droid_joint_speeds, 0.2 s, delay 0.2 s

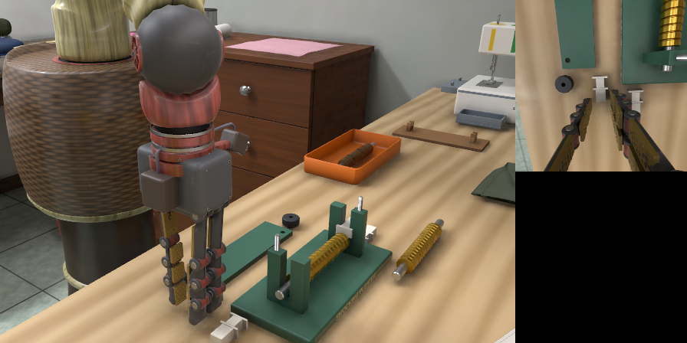R joints 25 47 22 64 0 46 59, 681 -305 32, -1 1 -100, 100 10 -1, 30. Torso joints 250. Camera 1055 -620 383, -61 70 -38, 75 66 1

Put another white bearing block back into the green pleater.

[0.00, -0.01, 0.01, 0.01, 0.00, -0.01, 0.00, 0.77, 0.000]
